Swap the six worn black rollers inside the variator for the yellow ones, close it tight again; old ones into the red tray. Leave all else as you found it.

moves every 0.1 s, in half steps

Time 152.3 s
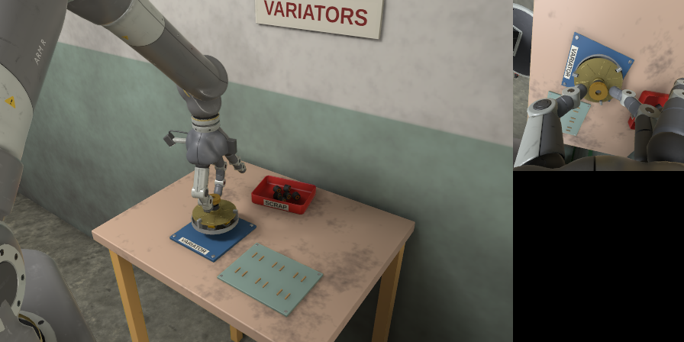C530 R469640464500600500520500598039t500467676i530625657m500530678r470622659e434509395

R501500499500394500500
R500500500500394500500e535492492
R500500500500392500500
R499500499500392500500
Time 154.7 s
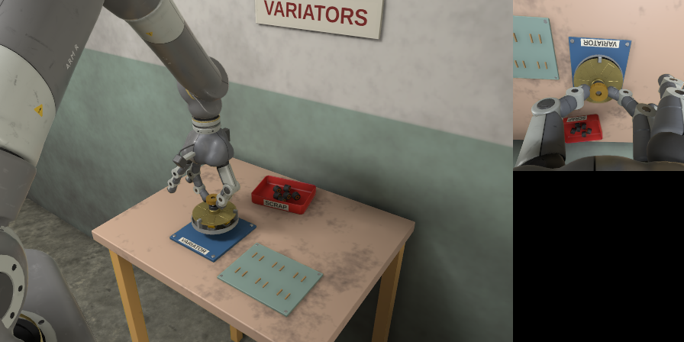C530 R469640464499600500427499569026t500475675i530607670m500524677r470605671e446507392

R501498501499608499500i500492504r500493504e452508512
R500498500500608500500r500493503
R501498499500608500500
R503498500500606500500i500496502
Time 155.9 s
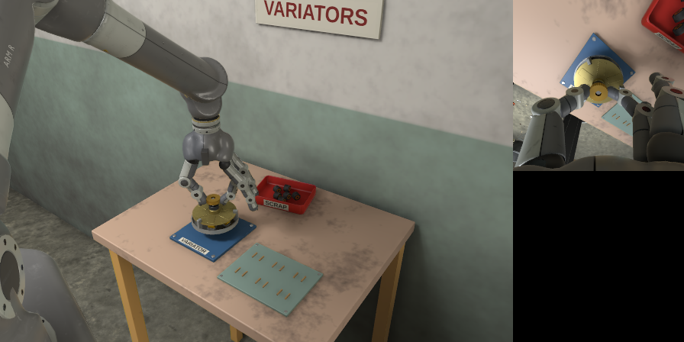C530 R469640464500600500599500488026t500474675i530595676m500523677r470595676e418518399

R500498497500608500500
R500498497500608500500
R500498497500608500500e461540509
R500498497499608501500
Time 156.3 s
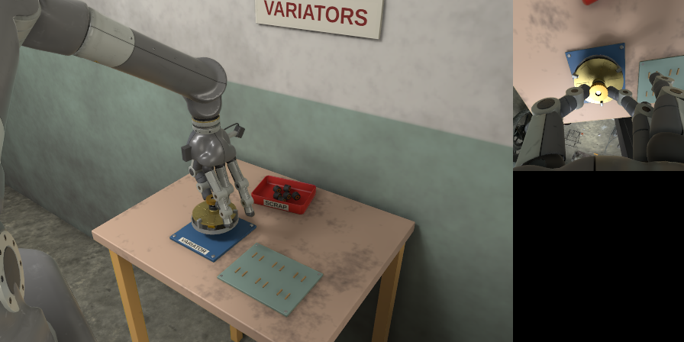C530 R469640464500600500558500418026t500474675i530595676m500523677r470595676e409525401

R500498497500608500500
R500498497500606500500
R500498497500606500500
R499498499500608500500e470544505
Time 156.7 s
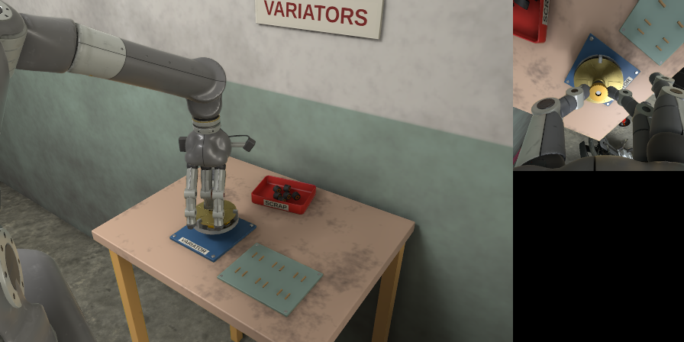C530 R470641464500600500479500402026t500474675i530595676m500523677r470595676e402534402

R499498499500608500500
R499498499500606500500t500526489i500499500m500462481
R500498500500602500500t500512496m500481494e480546503
R500498500500592500500t500499500i500501500m500500501
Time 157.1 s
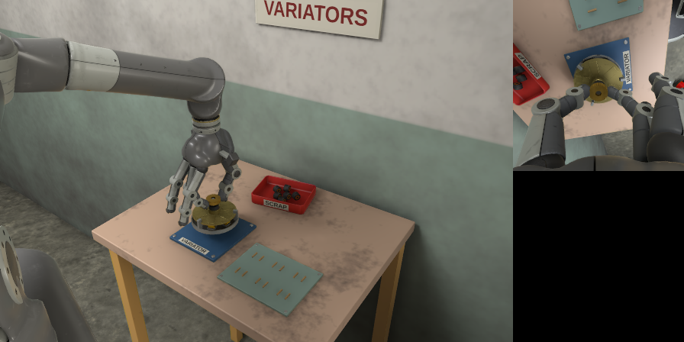C530 R469641464500600500414500449026t500474675i530594676m500524678r470595676e397544403

R500498500500562500500t500498500i500501500m500501500
R500500500500524500500t500497500m500502499
R500500500t500497500m500503499
Rt500496500i500511494m500504500r500511494
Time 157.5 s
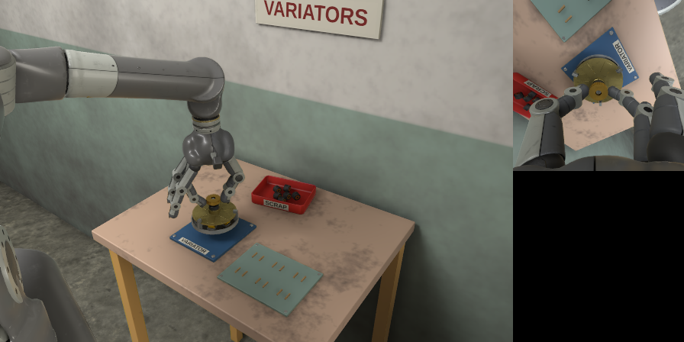C530 R469640464500600500403500475033t500471676i530596676m500527678r470595676e396548403

Ri500517490m500504500r500520489
R501500499500476500500i500517490r500520488
R501500499500432500500i500516489r500515490
R501498499500400500500i500513490r500512491e514460497
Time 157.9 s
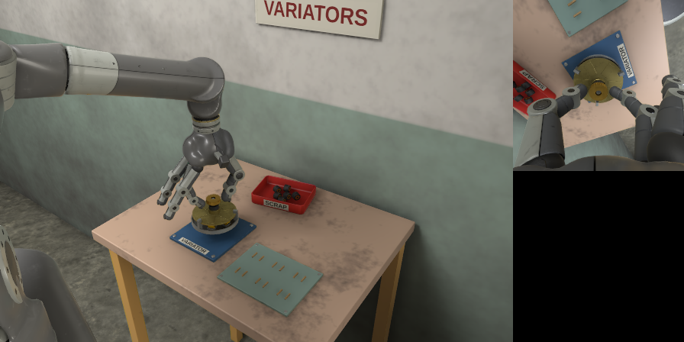C530 R469640464500600500412500452040t500468676i530614666m500530678r470615664e397544403

R501498499500392500500i500510492r500509493
R501500499500392500500i500506494
R500500500500392500500i500503497
R500498500500394500500i500502498
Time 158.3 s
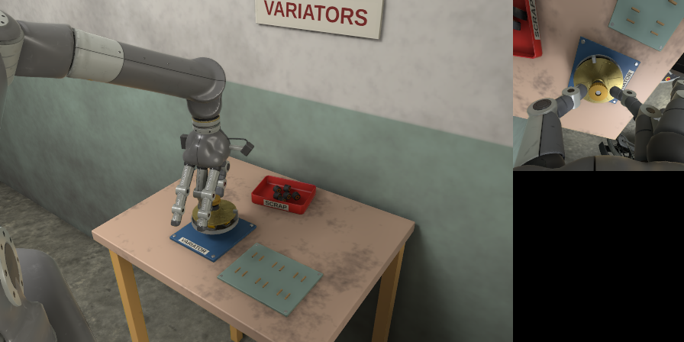C530 R469641464500600500477500403040t500468676i530623658m500531678r470624658e402534402

R500498500500394500500r500501499e525462494
R501500499500392500500
R500500500500392500500
R500498500501394501500
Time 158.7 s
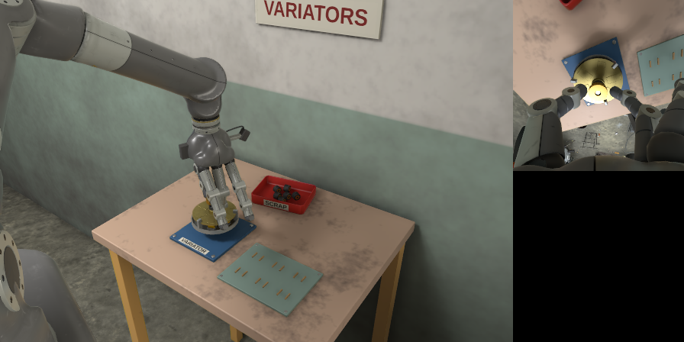C530 R470641464500600500557500418040t500468676i530625656m500531678r470624657e409525401

R500498500500394500500e534466494
R500498500500392500500
R500500500500392500500
R501500499500394500500
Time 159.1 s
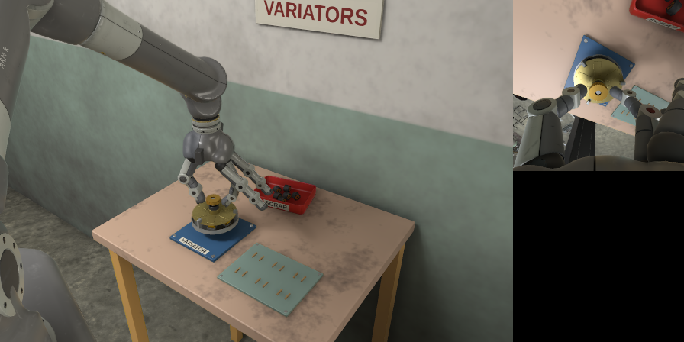C530 R469640464500600500599500487040t500467676i530625657m500531678r470625657e418518399

R501498499500394500500e538476492
R500498500500394500500
R499500499499394501500
R500500500499392501500
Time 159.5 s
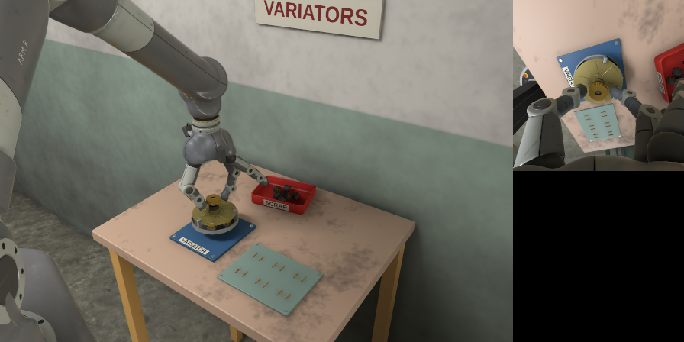C530 R469640464500600500576500564040t500467676i530625657m500531678r470625657e427512397

R500500500500392500500
R500498500500394500500e535486490
R499498499500394500500
R500500500500394500500
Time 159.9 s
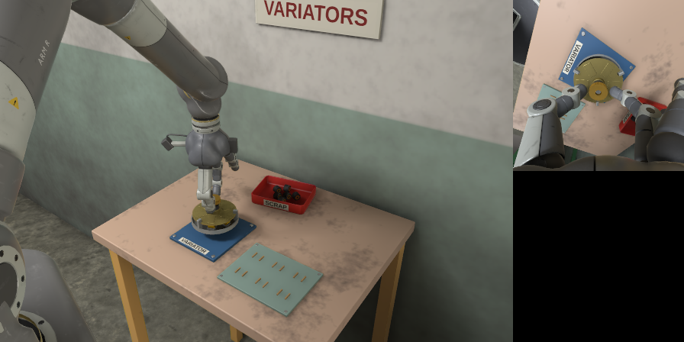C530 R469640464500600500503500600040t500467676i530625657m500531678r470625657e436509395

R501500499500394500500
R501500499500392500500
R500500500499394501500e537496491
R500500500499394501500
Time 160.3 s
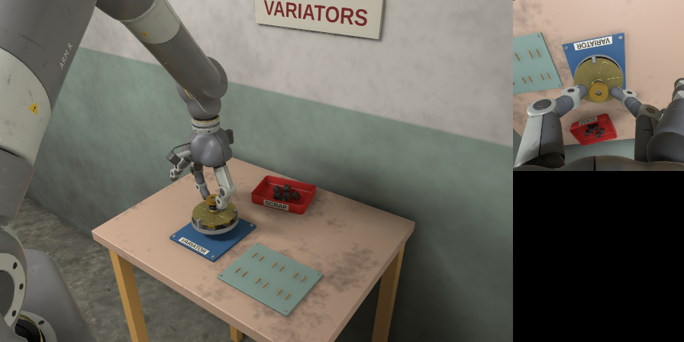C530 R469640464500600500428500570040t500467676i530625657m500531678r470625657e445507393

R500500500500394500500
R501500499500394500500
R500500497500392500500
R500500500500392500500e534500491
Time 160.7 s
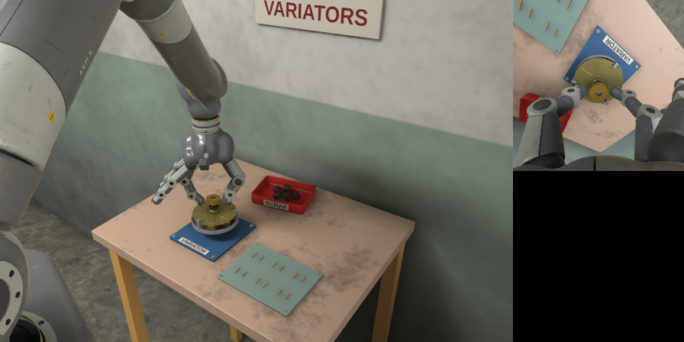C530 R469640464500600500400500493040t500467676i530625657m500531678r470625657e454507390

R500500500500394500500
R500500500500398500500t500505500m500495500
R501500499500406500500
R500500500499432501500
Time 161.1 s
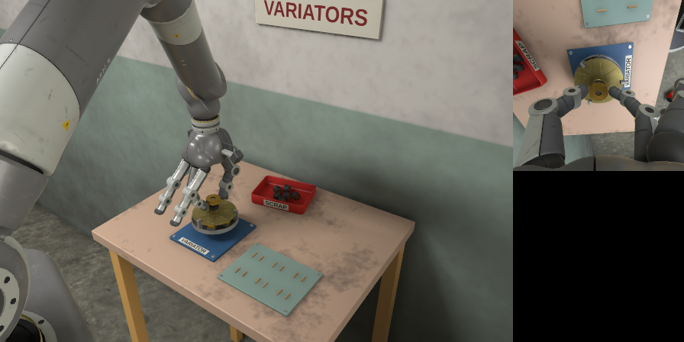C530 R470640464501600500434501425034t500470676i530625657m500528678r470625657e462508389

R499500499499470501500t500505500m500495500
R497500500500518500500t500500501
R500500500500570500500t500501500m500499500e470494508
R500500500500600500500t500511496i500496503m500484494r500497503
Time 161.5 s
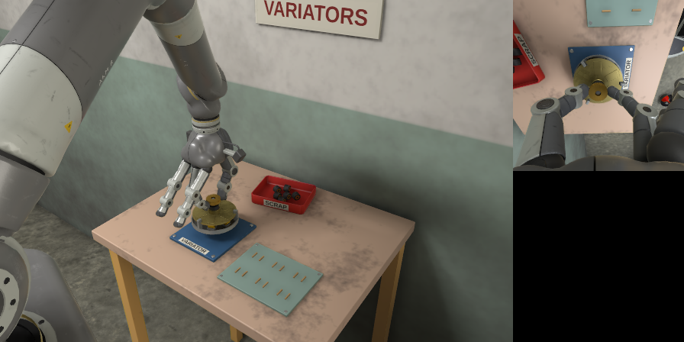C530 R469641464500600500426500432031t500471677i530625657m500525678r470625657e460508389

R500498500500608500500t500523491i500493506m500469486r500493506
R500498500500608500500t500530487i500493506m500458478r500493506
R500498500501608499500i500492506m500459479r500492506
R500498500501608499500i500492506m500459479r500492506e458498509
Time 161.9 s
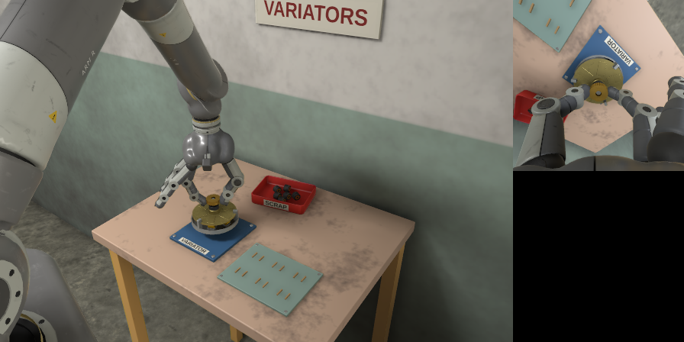C530 R469641464500600500400500509026t500474675i530618663m500524677r470618663e453507391

R500498500500608500500i500492506r500492506
R500498500500606500500i500492505r500492505
R500498500500606500500i500492505r500492505
R500498500500608500500i500492505r500492505e454506511
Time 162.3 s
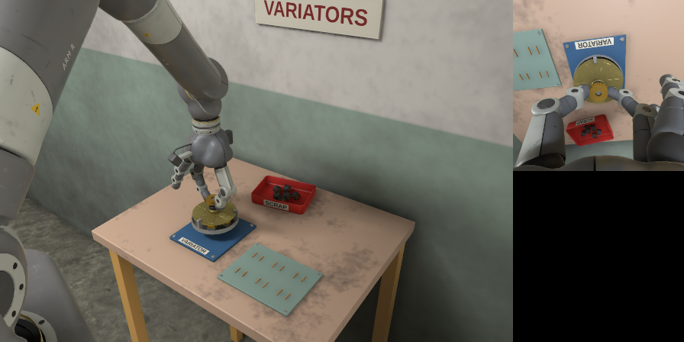C530 R469641464500600500440500580026t500474675i530608669m500524677r470608670e444508393

R501498501499608499500i500492505r500492505
R500496500499606499500i500492504r500492504
R501498499500606500500i500493504
R501498499500608500500
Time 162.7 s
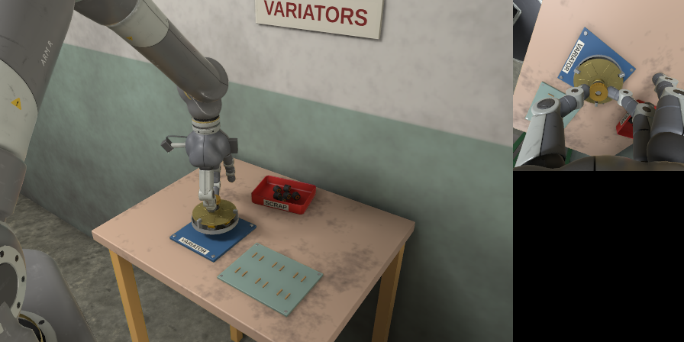C530 R469641464500600500518500598026t500474675i530599674m500524677r470598675e435510395

R501498499500608500500i500496502r500496502
R501498499500608500500e454518511
R501498499500608500500
R501498499499606499500
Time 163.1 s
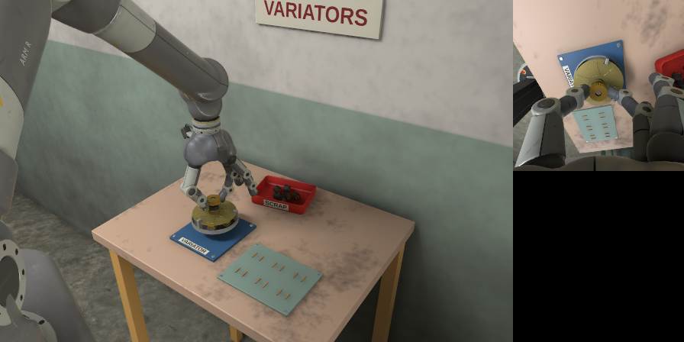C530 R469641464500600500586500552026t500474675i530595676m500524677r470595676e425514398

R501498499499606499500
R501498499500608500500
R501498499500608500500e458530509
R501498499500608500500
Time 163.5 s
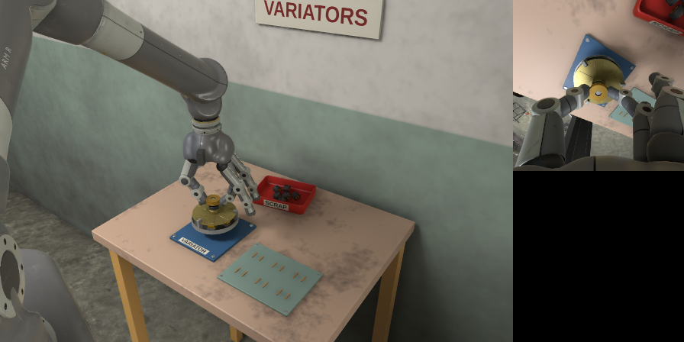C530 R469641464500600500596500472026t500474675i530595676m500524677r470595677e416520400

R500498497500608500500
R500498497500608500500
R500498497500608500500e461538506
R500498497500606500500
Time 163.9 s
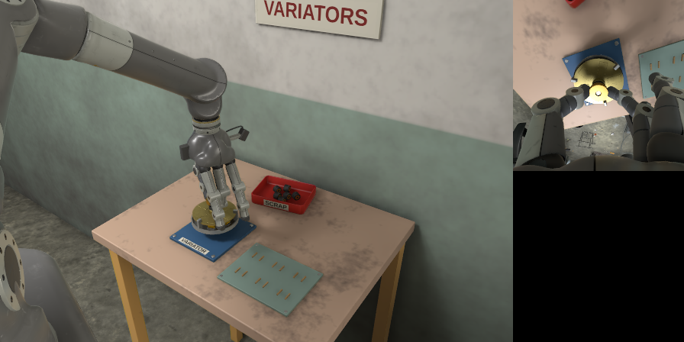C530 R469641464500600500543500410026t500474675i530595676m500523677r470595677e407527401

R500498497500606500500
R500498497500608500500
R500498497500608500500e469546503
R499498499500608500500
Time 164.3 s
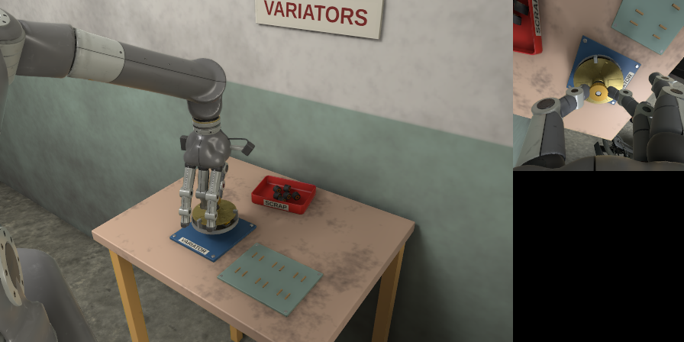C530 R469641464500600500463500407026t500474675i530595676m500524677r470595677e401537403

R499498499500608500500
R500498500500602500500t500515495m500478492
R500498500500594500500t500499500m500499500
R500498500500570500500t500498500m500501500
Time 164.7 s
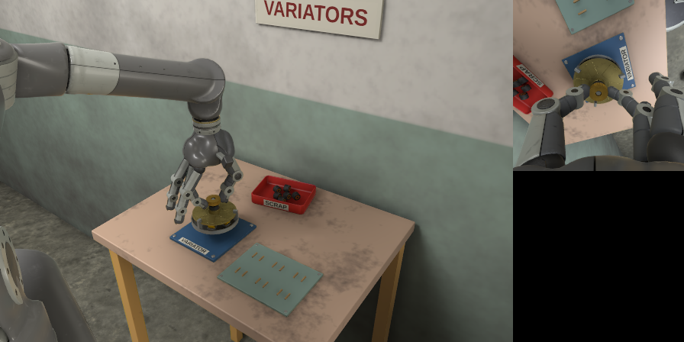C530 R469641464500600500408500461028t500474676i530595676m500524678r470595677e396546403

R500498500500532500500t500497500m500502500
Rt500497500m500503500
Rt500497500
hold
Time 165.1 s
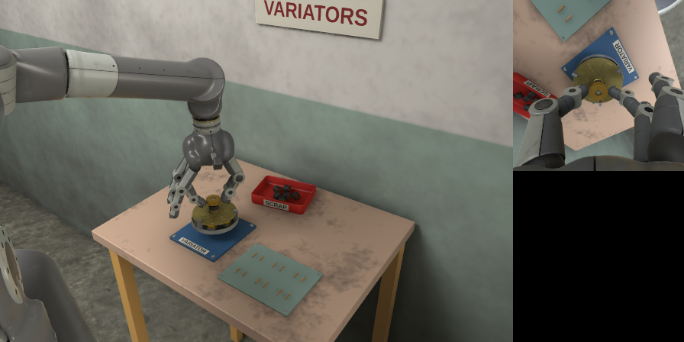C530 R469641464500600500403500475035t500470676i530595676m500528678r470595677e396547403

R500500497500474500500t500498500i500515492m500502500r500515492
R500500497500430500500i500517491m500502500r500520488e506476497
R501500499501402499500t500499500i500517490r500521487
R501500499500394500500t500499500i500516489r500516489
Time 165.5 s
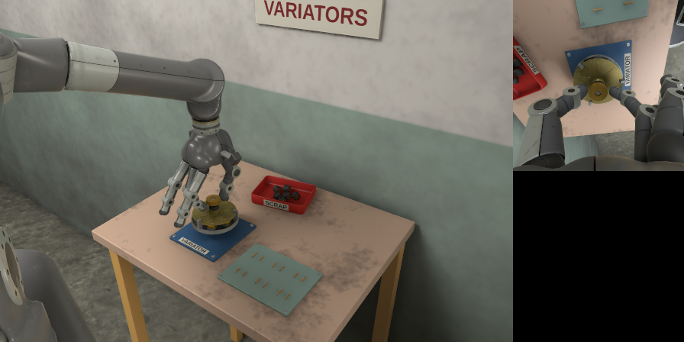C530 R469641464500600500431500427038t500468676i530612667m500530678r470614665e397543403

R500498500500392500500i500513490m500501500r500512491
R501498501500392500500i500510492r500507494
R501498499500392500500i500505496e525460497
R500498500500392500500i500504496r500502498
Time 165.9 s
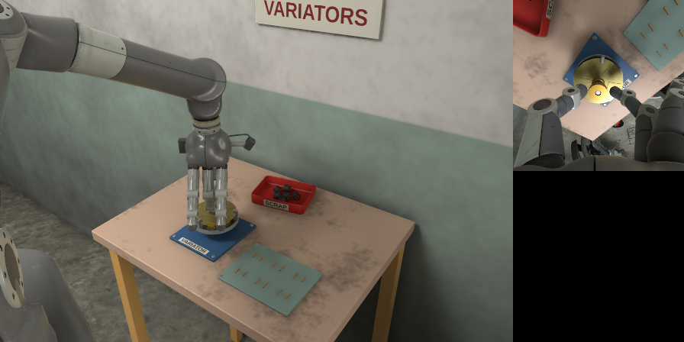C530 R469641464500600500509500400039t500468676i530623659m500530678r470621660e403532402

R500500500500394500500i500503497r500504496
R500500500500394500500
R501498499500392500500
R501498499500392500500r500505496e535466492
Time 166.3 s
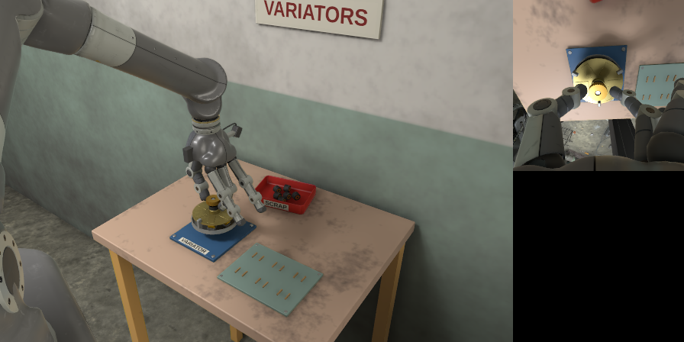C530 R469641464500600500580500439040t500468676i530625657m500530678r470622660e411523401

R500500500500394500500
R500500500500394500500r500503497
R500498500500392500500
R501498499500392500500e538474492
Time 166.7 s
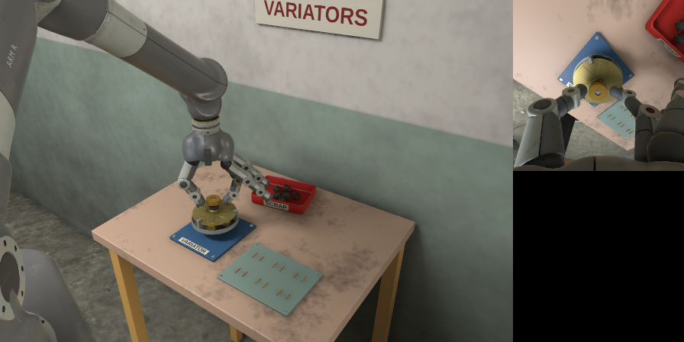C530 R469641464500600500598500519040t500468676i530625657m500531678r470625657e420516399

R500500500499394501500
R499500499499394501500
R500498500500394500500
R501498499500394500500
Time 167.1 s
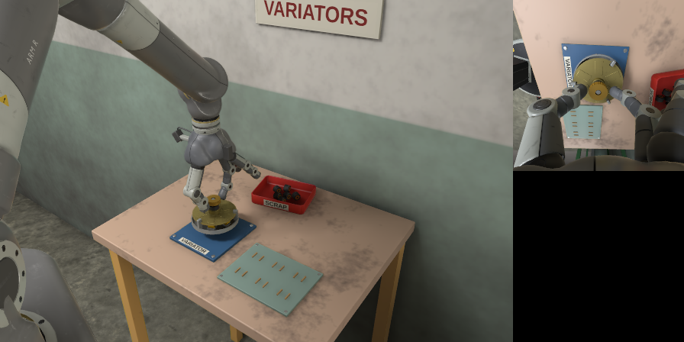C530 R469641464500600500553500585040t500468676i530625657m500531678r470625657e429511397

R500500500500392500500e539486491
R500500500500392500500
R499500499499394501500
R501500499499394501500
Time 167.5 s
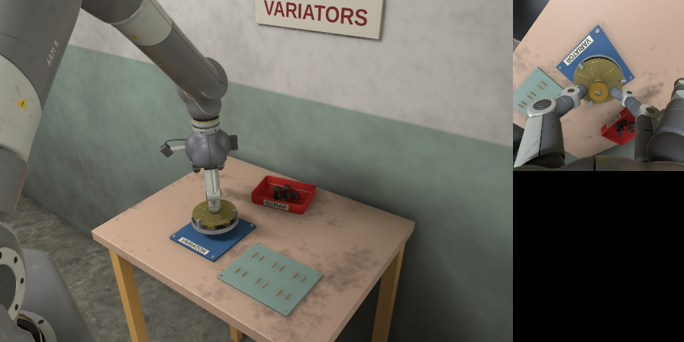C530 R469641464500600500472500596040t500468676i530625657m500531678r470625657e438509395

R501500499500394500500e537494491
R500498500500394500500
R497498500500394500500
R500500500500392500500
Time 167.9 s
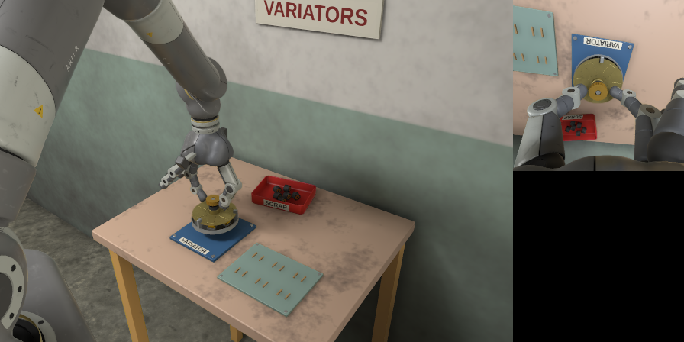C530 R469641464500600500410500544040t500468676i530625657m500531678r470625657e447507392

R501502499500392500500e537500491
R501500499500394500500
R500500500499394501500
R500500500499394501500
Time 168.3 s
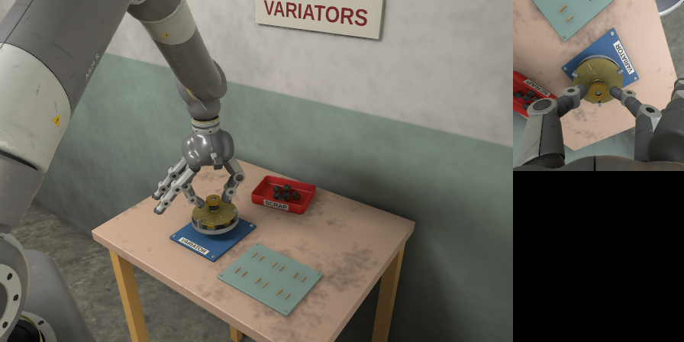C530 R469641464500600500407500463040t500468676i530625657m500531678r470625656e456507390

R501500499500398500500t500508500m500492500e530502492
R501500499500406500500t500503499i500499501m500495499r500499501
R499500499500432500500t500512496i500495504m500482494r500495505
R500500500500470500500t500500501i500500501m500495500r500500501
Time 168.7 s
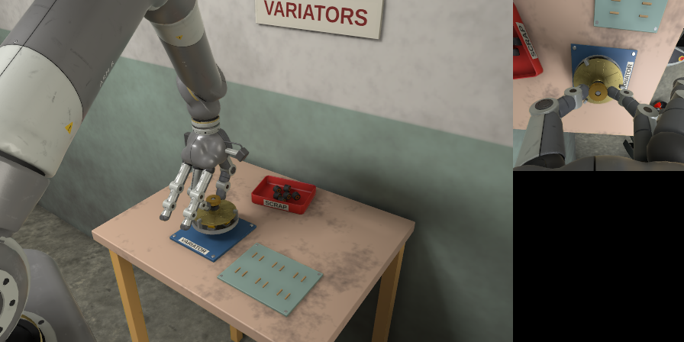C530 R469641464500600500445500417029t500472675i530622659m500524677r470623658e462508389

R500498500500516500500t500510497i500498502m500486496r500498502
R500498500500566500500t500520493i500494505m500471488r500497503
R500500500500598500500t500529488m500459479r500492506
R500500500500606500500i500492506r500490508
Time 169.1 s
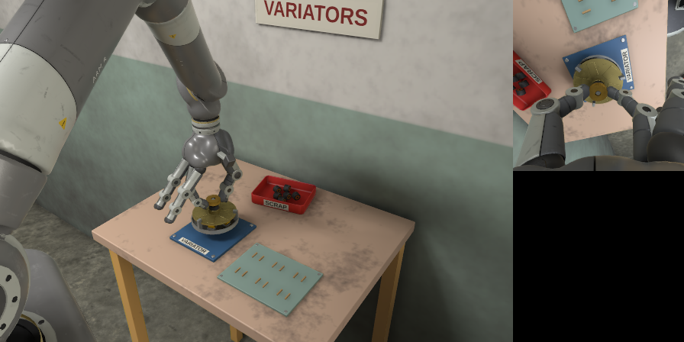C530 R469641464500600500410500457026t500474675i530617663m500523677r470618663e459508390

R500498500500604500500t500528488i500492506m500459479e459496511
R500498500500604500500i500492505r500492506
R500498500501604499500i500492505r500492505
R500498500501602499500i500492505
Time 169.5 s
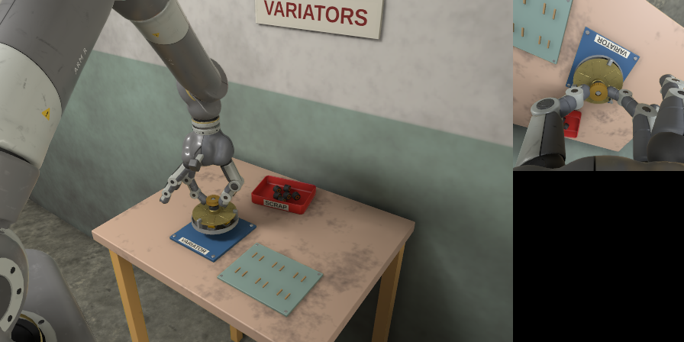C530 R469641464500600500406500535026t500474675i530608669m500523677r470608670e450507392

R501498501500602500500i500492505r500495503
R503498500500604500500i500492505r500494503e459504511
R503498500500604500500i500492504r500494503
R503498500500604500500
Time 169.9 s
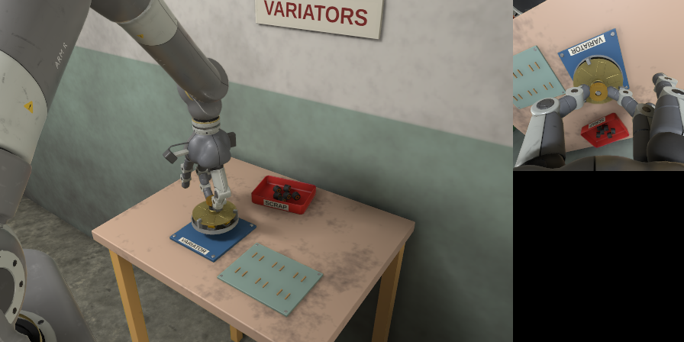C530 R469641464499600500460500592026t500474675i530599675m500523677r470601673e442508394

R503498500499604499500r500495503
R501498499499604499500i500497501r500495502
R501498499500604500500e455512509
R501498499500604500500
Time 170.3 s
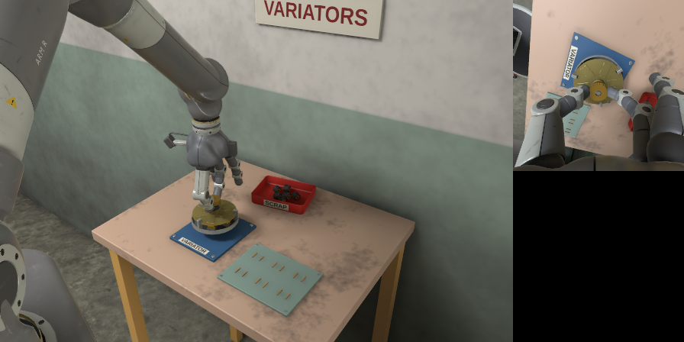C530 R469641464499600500539500592026t500474675i530595676m500523677r470596676e433510396

R501498499499604499500r500498501
R501498499500602500500
R503498497500602500500
R503498497500604500500
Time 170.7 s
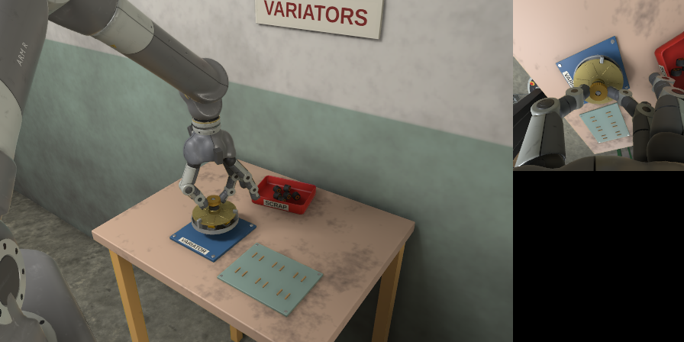C530 R469641464500600500593500536026t500474675i530595676m500523677r470595676e425514398

R501498499500604500500e454526511
R500498497500604500500
R500498497500604500500
R500498497500604500500
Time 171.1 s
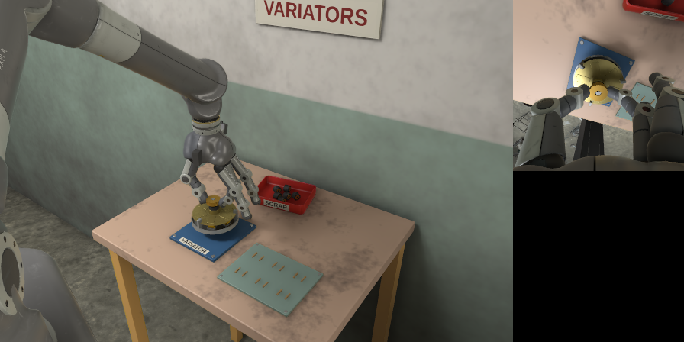C530 R469641464500600500591500458026t500474675i530595676m500523677r470594677e415520400

R500498497500604500500
R500498497500604500500e462538508
R500498497499604501500
R500498497500602500500
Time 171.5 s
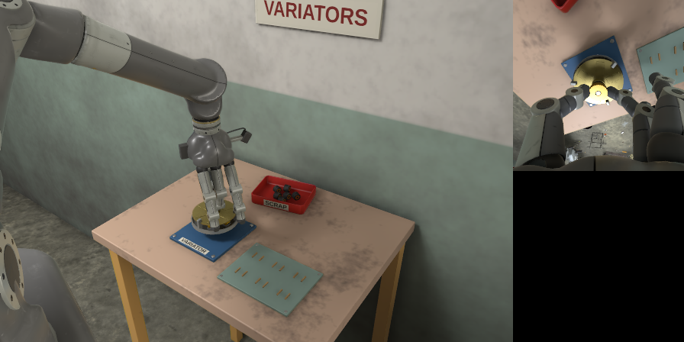C530 R470641464500600500532500405026t500474675i530595676m500523677r470594677e407528402

R500498497500602500500
R499498499500604500500
R499498499500604500500e470546505
R499498499500604500500
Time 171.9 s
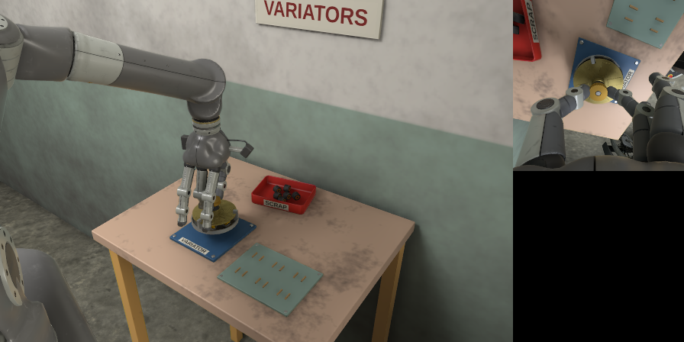C530 R469641464500600500455500411026t500474675i530595676m500523677r470594677e400537403

R500498500500594500500
R501498499500578500500
R501498499501552499500
R500498500501524499500
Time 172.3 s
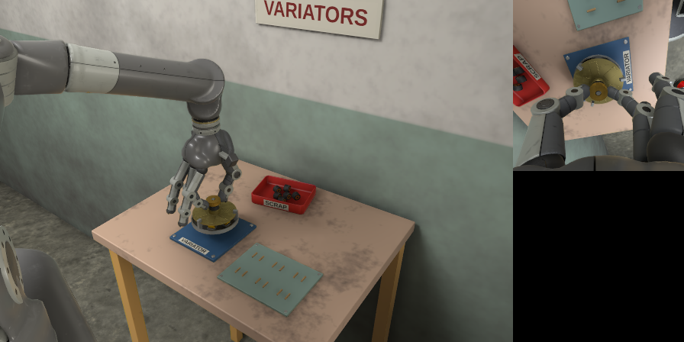C530 R469641464500600500418500443026t500474675i530595676m500523677r470594677e397544403

hold
hold
hold
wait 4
R501496499500518500500
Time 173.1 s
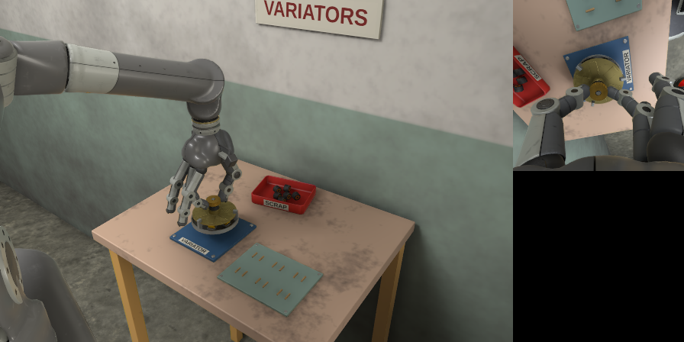C530 R469641464500600500418500443026t500474675i530595676m500523677r470594677e397544403

R501496499500534500500
R500498500500540500500
R500498500500540500500
R501498499500540500500e483550500
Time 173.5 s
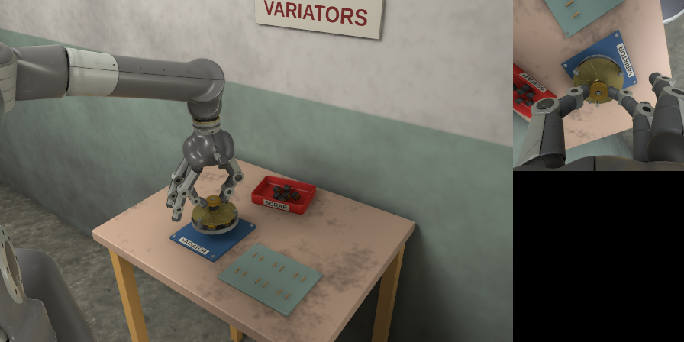C530 R469641464500600499406500466027t500474675i530595676m500524677r470594677e396547403

R500498500501530499500e480558500
R497498506501514499500
hold
hold
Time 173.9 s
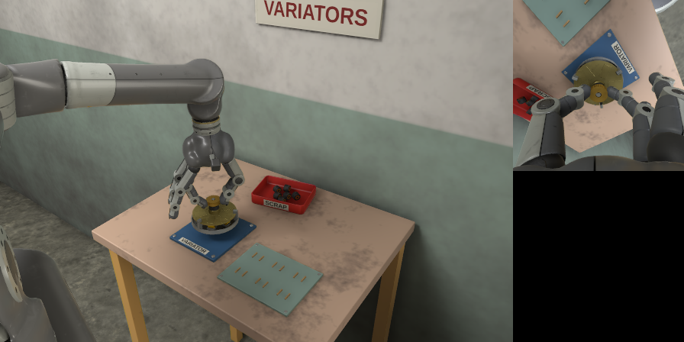C530 R470641463500600499402500479025t500475675i530595676m500524677r470594677e394554403

Rt500519493m500470487
R499496507t500506498m500491497
Rt500499500m500501500
Rt500498500m500502500
